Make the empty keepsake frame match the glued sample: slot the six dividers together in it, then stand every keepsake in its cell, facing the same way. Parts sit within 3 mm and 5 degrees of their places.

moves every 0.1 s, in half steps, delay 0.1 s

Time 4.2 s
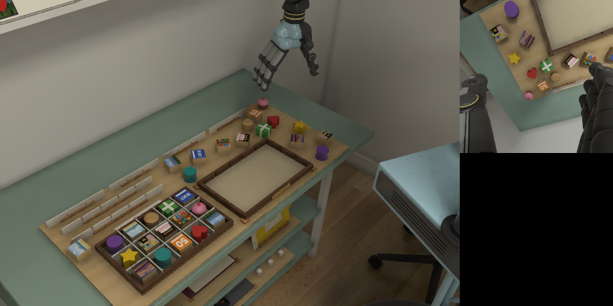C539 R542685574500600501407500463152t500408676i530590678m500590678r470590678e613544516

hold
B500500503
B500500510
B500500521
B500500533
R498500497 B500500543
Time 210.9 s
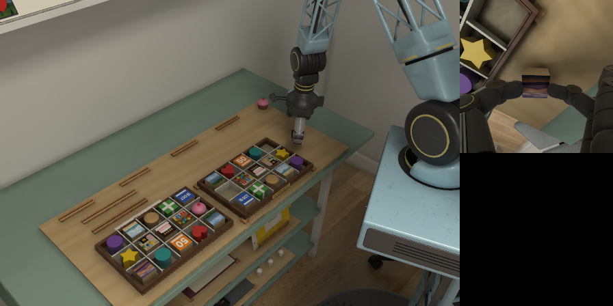C539 R554735566500600504513496599034t500469658i530609670m500526660r470605671e565557528

R492470496502462499500i500507495r500506497
R485476493502442499500i500506495r500505497
R477480489500430500500t500501500i500506495
R475484489500426500500r500503498
R475488489500426500500i500505496r500502498
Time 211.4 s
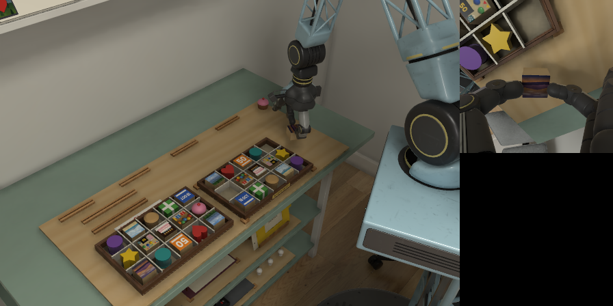C539 R550728565498600505469494595034t500469658i530614666m500526660r470612667e570552524

R472490488500426500500r500502498
R472492488498426501500
R472494488500426503500
R472498488500426503500i500504497
R471498487500426503500
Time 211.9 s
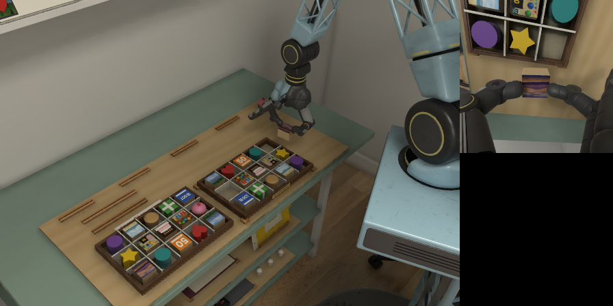C539 R543726562495600504416494555034t500469658i530616665m500526660r470615665e576550526

R469500488498426501500
R470502489500426503500
R470504489500426503500
R472504488500426503500
R472506488498426501500
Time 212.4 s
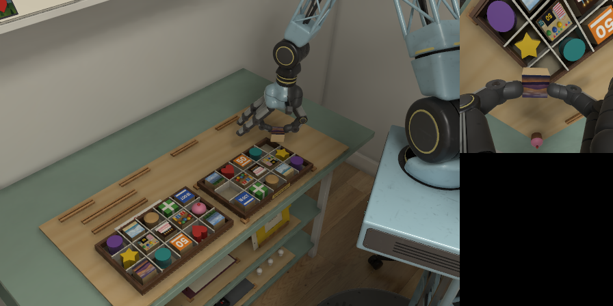C539 R536727559493600500400493496034t500469658i530619662m500526660r470615665e582553532

R472510488498428501500e524526537
R473512490500428503500e523530538
R480510492500438503500e522526534
R488508494498450501500e517522527
R493504497500472500500e511514515
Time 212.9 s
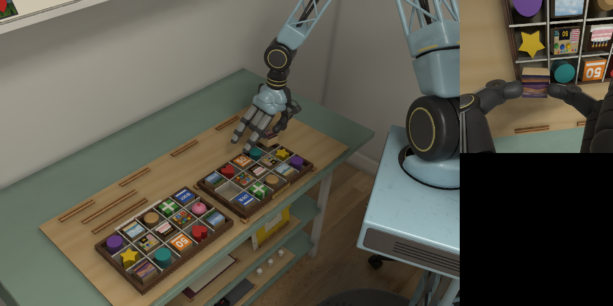C539 R529729556494600495425492434034t500469658i530619662m500526660r470615665e588559541

R497502500
hold
hold
R503510500
R504520502500500503500
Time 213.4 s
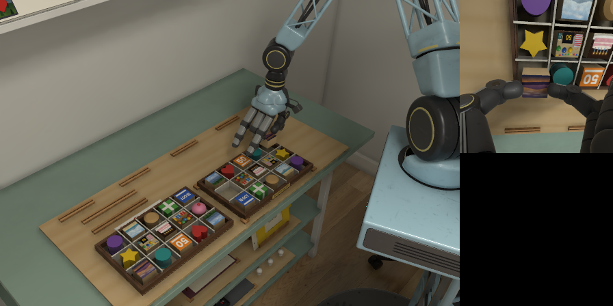C539 R529730556495600495431493428034t500469658i530619662m500526660r470615665e589561542

R504532502
R504536502
R502530499
R500520500r500501500
R502510499t500501500m500499500r500501500
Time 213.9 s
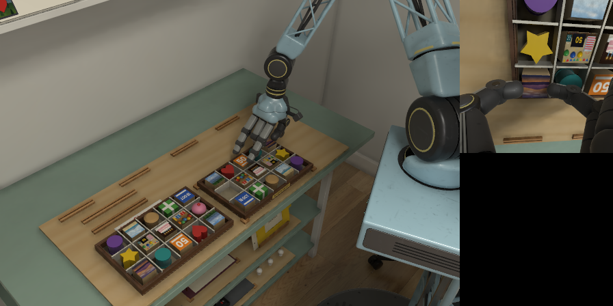C539 R529737556494600494431492428034t500469658i530619662m500526660r470615665e586566546

Rt500499500m500501500r500499500
R499500498r500499500
Rt500498500m500502500r500499500
Rt500497500i500501499m500504500r500502498
Rt500497500m500504500
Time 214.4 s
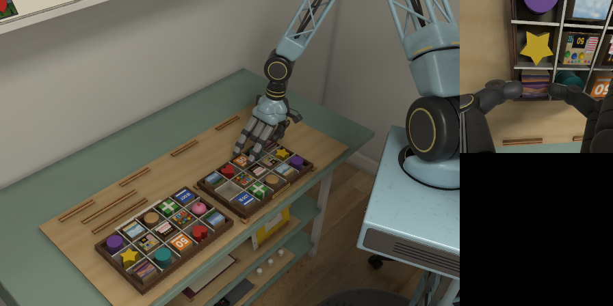C539 R529738556494600495431492428036t500468658i530619662m500527661r470615665e585566546

Rt500498500i500503498r500505497
Rt500500501i500505496r500506496
Rt500501500i500505495r500506495
Ri500504496r500503497
Rr500505496
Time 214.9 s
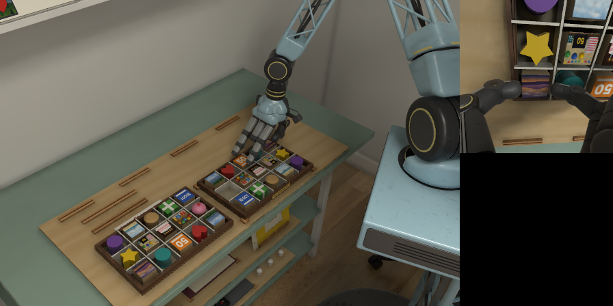C539 R529738556494600495431492428041t500466658i530622659m500531661r470620661e585566546

Rr500505496
Rr500505496
hold
R501496502
R500480507
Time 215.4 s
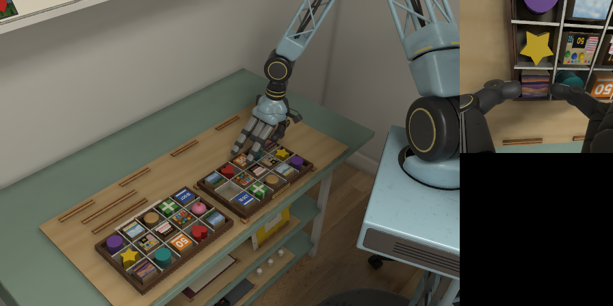C539 R529738556494600495431492428041t500467658i530624657m500531661r470624658e585566546

R500464517t500502500m500498499
R499458550t500506500m500494499
R499464587t500509500m500491500
R496474611499500498500t500501500m500499500
R498484617500498497500t500500499i500497503m500499500r500497502
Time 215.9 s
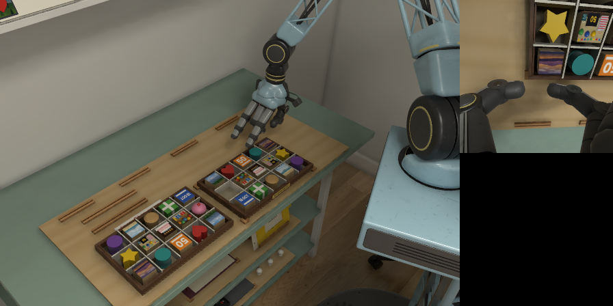C539 R529730569494600495431492428029t500472658i530624657m500525660r470625657e593565547

R497492618t500498500i500501500m500498500r500500499
R499496619t500503500m500495500r500501499
R499500619502500499500t500504500i500501499m500495500
R498504617503498498500t500505500m500496500
R497510616t500504500e501558536
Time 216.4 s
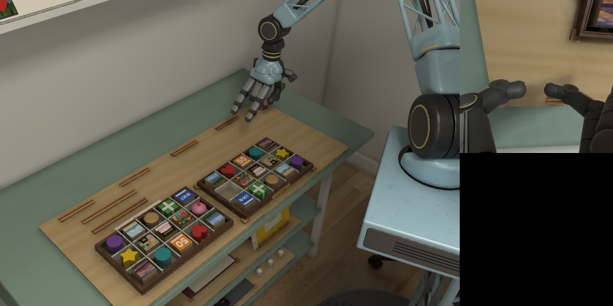C539 R529728600496600495432493427024t500474658i530623659m500521660r470625656e600576557

R498514610504500499500t500504500e499562536
R499516587504500499500t500500499i500502498m500498499r500499501e495552528
R498516558i500500499m500498499r500496504
R498510528t500501500i500503497m500501500r500500501
R501504512t500501500i500502498m500499500r500498501
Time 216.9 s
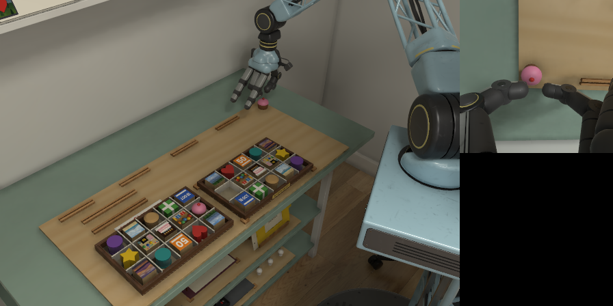C539 R529731622497600496432495427019t500476657i530620661m500518659r470623658e600591565

R501500502502500499500i500503498r500499501
Rt500502500i500505496m500501500r500503497
R499500498r500505496
R499502498
R502512499i500502498
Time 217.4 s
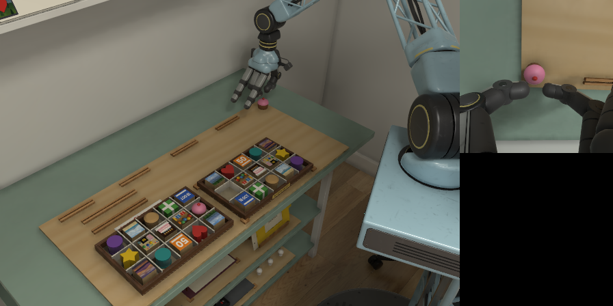C539 R529732622497600496432496426018t500478657i530623659m500519660r470623658e600591565

R503524500
R503528500
R502524499503500500500i500503497
R500514497
hold
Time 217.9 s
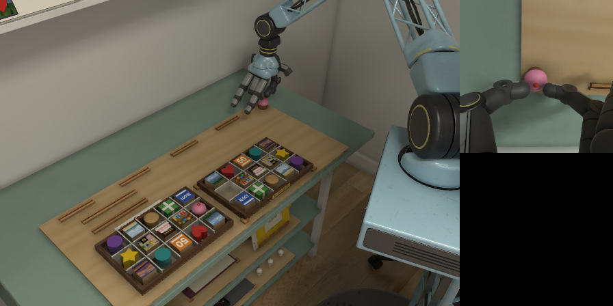C539 R530737622497600497432496426018t500479657i530622659m500520660r470625657e599594566

hold
Rt500501500i500502498m500499500
Rt500505500m500496500
R500500500
Rm500496500
Rt500503500m500495500
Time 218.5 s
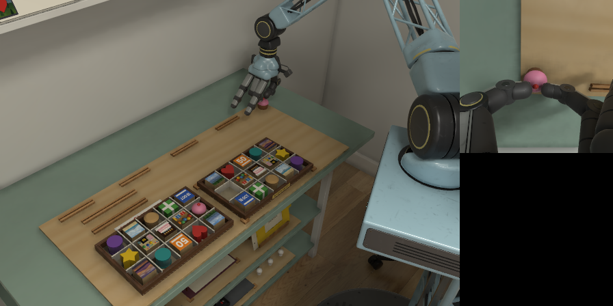C539 R529738622497600498432496426011t500482657i530622660m500517660r470625657e598594566

Rt500503500
Rt500503500m500495500
Rt500504500m500495500
Rt500504500m500495500
Rt500499500m500499500
Rt500501499i500501499m500497498r500497502
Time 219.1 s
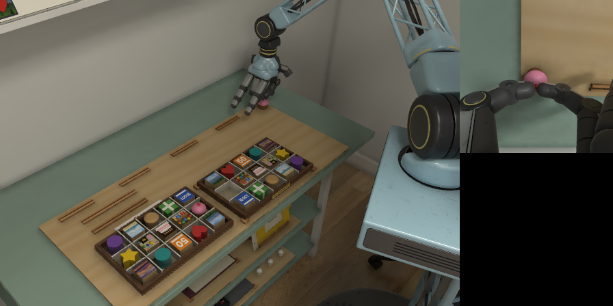C539 R529737622497600498432496426001t500486658i530622660m500511661r470625657e598594566

Rt500501498i500497502m500496497r500493506
Rt500503498i500495504m500495497r500493506
R500498500i500495504r500492506
R500494500i500498501m500496498r500492506
R500490500i500499500r500492506
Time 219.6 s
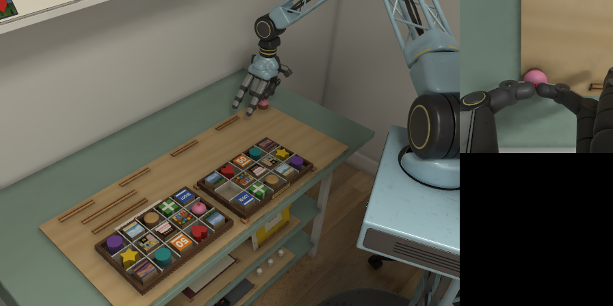C539 R529737622497600498432496426001t500486658i530613667m500510660r470616664e598594566

R500488500r500492505
Ri500503498r500493504
R500496500
Rr500495503
hold
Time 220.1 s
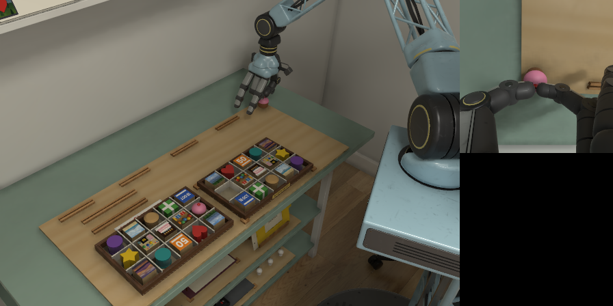C539 R529736622497600498432496426001t500486658i530611668m500510660r470606670e599593566

R499494498
R499476498
R497458490
R489452454
R478460412
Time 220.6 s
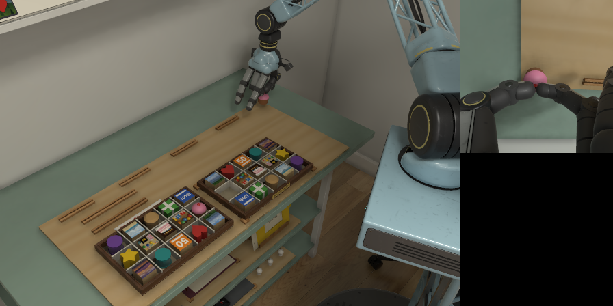C539 R529730621497600498432496426001t500486658i530612667m500510660r470602673e599590564

R470472386e487438462
R469480379e480444462
R471488378497502500500
R470490376
R469494375
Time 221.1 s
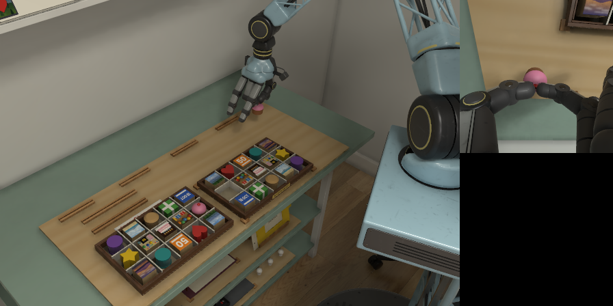C539 R521724591497600498432496427001t500486658i530612667m500510660r470602673e595574554

R470494376
R470496376
R470498376
R468500377e448470456
R468500377e447474454
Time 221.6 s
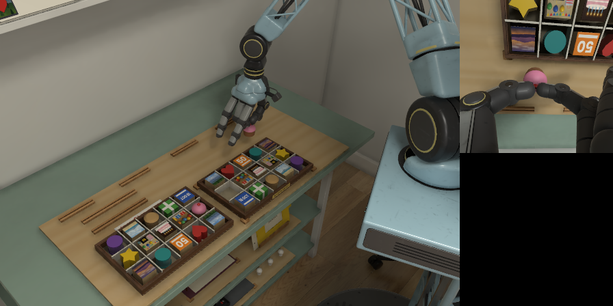C539 R513724559497600498432496427001t500486658i530612667m500510660r470602673e582562542

R470502376e442476451
R470504376499502498500e437480447
R468506377e435482444
R468508377e433486442
R471512381e431490439
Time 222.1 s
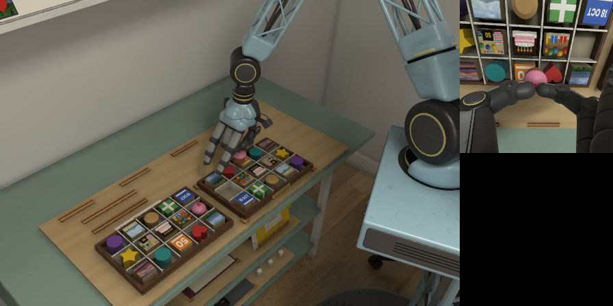C539 R505725527497600498431496428001t500486658i530612667m500510660r470602673e566556528

R472514387e431494439
R479514409e444498449
R486512436500500500500e459500463
R492508469
R497502490
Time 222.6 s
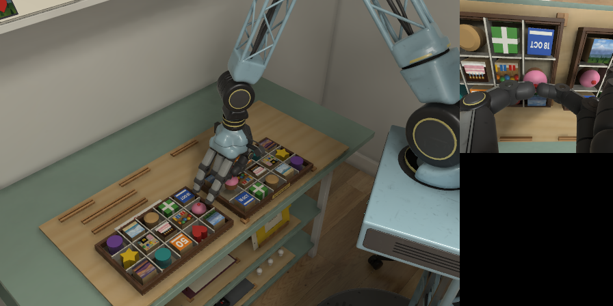C539 R499728504497600498431496428001t500486658i530612667m500510660r470602673e550554513

hold
hold
R497510500498500501500
R497520500
R497528500
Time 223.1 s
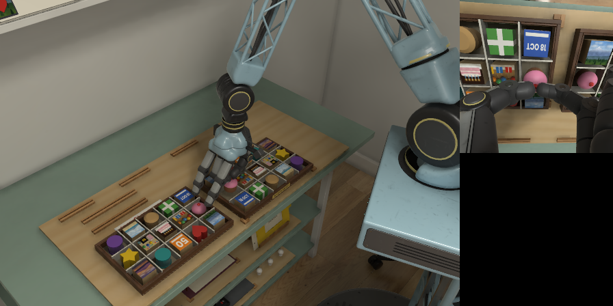C539 R499730503497600497431496428001t500486658i530612667m500510660r470602673e549555513

R497530500
R500528500501500502500
R500520500t500502499
Rt500501500m500499500
Rt500499500m500501500
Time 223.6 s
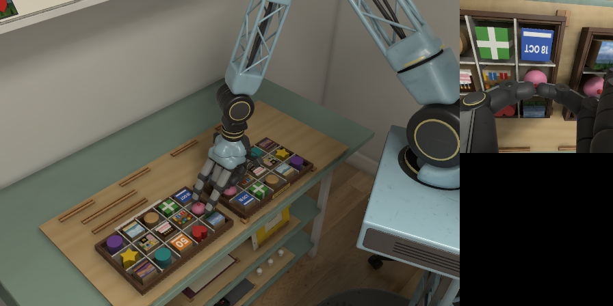C539 R498736503496600497431495428001t500486658i530612667m500510660r470602673e543559512

hold
Rt500498500m500501500
Rm500502500
Rt500497500m500503500
Ri500502498m500504500r500504498
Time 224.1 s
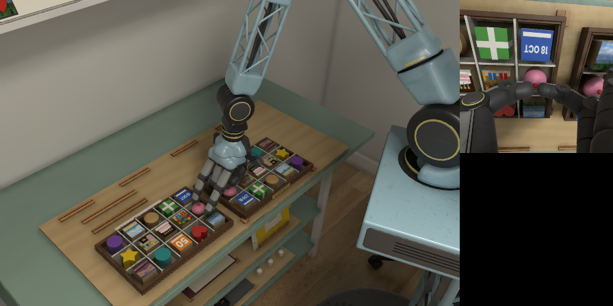C539 R498736503496600497431495428004t500484658i530612667m500512660r470602673e543559512

Rt500499500i500507494r500513492
Ri500506495r500516489
Rr500514490
Ri500506495r500511492
Ri500512490r500507494
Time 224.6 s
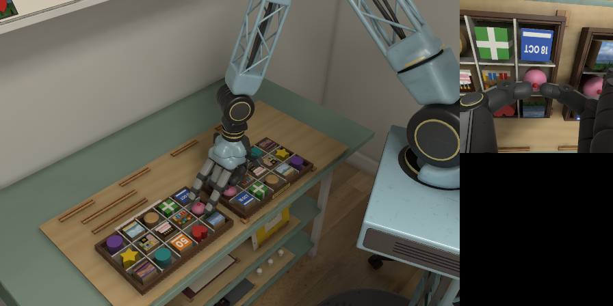C539 R498736503496600497431495428009t500483658i530613666m500515660r470619662e543559512

hold
Rr500502498
Ri500504496r500503497
R500492500r500503497
R500482500i500501499r500505496
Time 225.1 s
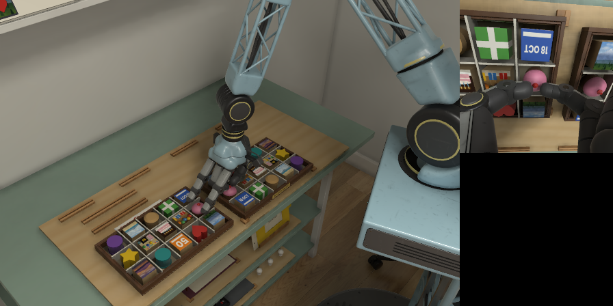C539 R498736503496600497431495428009t500483658i530623658m500515660r470621660e543559512

R500468500i500504496
R502458503t500498500m500502500
R510458510t500495500i500504496m500505500
R519462516t500491500m500508500
R522464521499500498500t500489501i500503498m500510500
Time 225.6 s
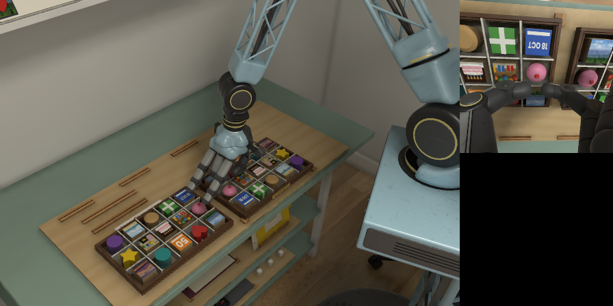C539 R499727504496600498431495428015t500480658i530622659m500518660r470623658e550554512

R525464524t500488500m500511500
R526466526500500497500t500488501m500512500
R525466524t500488505m500512505
R525466524t500487510m500512509
R526466523502500499500t500489513m500512514
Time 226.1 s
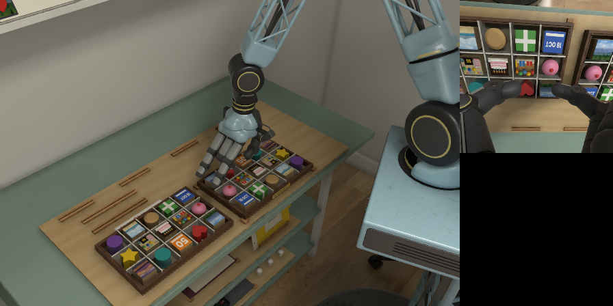C539 R506718510497600498431496428048t500464661i530624657m500535663r470623658e562548514

R526466523t500489513m500511513
R524466522500500497500t500490509m500510508
R523466525t500489505m500510504
R525466524t500489501m500510501
R526464523500500497500t500489500m500511501
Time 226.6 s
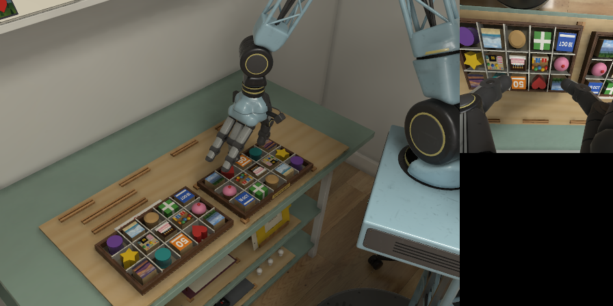C539 R513709517498600499431498428083t500446676i530625657m500553678r470623658e574542513

R526464523t500488499m500512500
R522466524502500499500t500488500m500512500
R521470522t500490500m500510500
R517476517t500493500
R514482512500500497500
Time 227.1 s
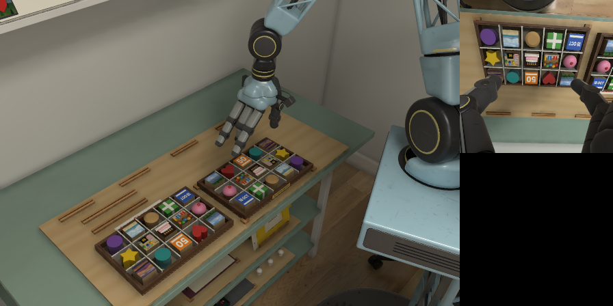C539 R519700522499600500431499428116t500430676i530625657m500569678r470623658e585537510

R507490507
hold
hold
hold
hold
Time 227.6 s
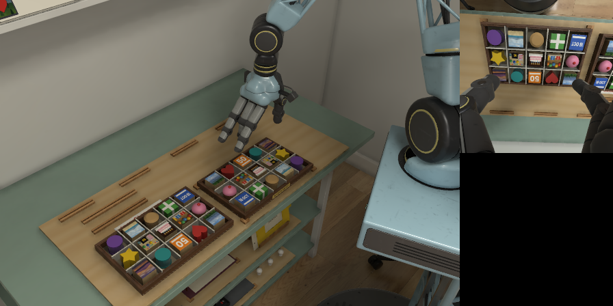C539 R520698524500600500431500428119t500428676i530625657m500571679r470623658e587536509

hold
hold
hold
hold
hold
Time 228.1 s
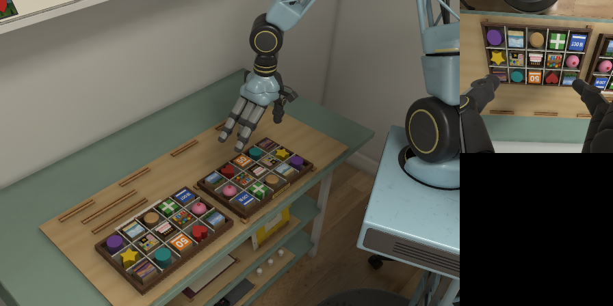C539 R520698524500600500431500428119t500428676i530625657m500571679r470623658e587536509

done
